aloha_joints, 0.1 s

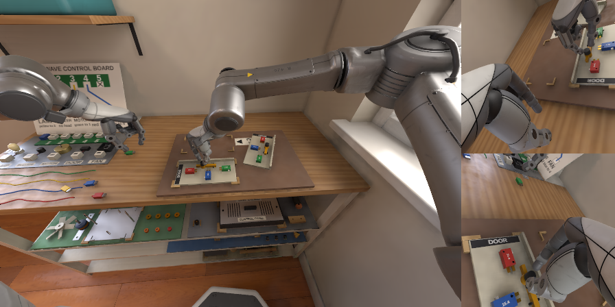R joints 106 35 -85 102 -99 50 -133, 507 131 58, 0 0 -100, 63 77 0, 4, tips 16 35 134, 17 65 136, 7 47 80, -11 44 71. L joints 82 107 -70 137 102 -49 12, 494 338 119, 0 0 -100, -78 63 0, 15, tips 15 -28 134, 16 -73 135, 7 -47 80, -11 -43 71. Torso joints 529. Camera 138 8 416, 75 5 -66, 7 -100 0
[1.428, 1.866, -1.227, 2.385, 1.786, -0.853, 0.210, 0.15, 0.015, -0.028, 0.134, 0.016, -0.073, 0.135, 0.007, -0.047, 0.080, -0.011, -0.043, 0.071, 1.843, 0.616, -1.492, 1.784, -1.722, 0.877, -2.325, 0.04, 0.016, 0.035, 0.134, 0.017, 0.065, 0.136, 0.007, 0.047, 0.080, -0.011, 0.044, 0.071, 0.529]

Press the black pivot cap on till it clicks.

[1.428, 1.866, -1.227, 2.385, 1.787, -0.852, 0.210, 0.14, 0.015, -0.029, 0.134, 0.016, -0.073, 0.135, 0.007, -0.047, 0.080, -0.011, -0.043, 0.071, 1.840, 0.616, -1.493, 1.783, -1.723, 0.874, -2.330, 0.00, 0.017, 0.038, 0.134, 0.018, 0.061, 0.136, 0.007, 0.047, 0.080, -0.011, 0.044, 0.071, 0.529]
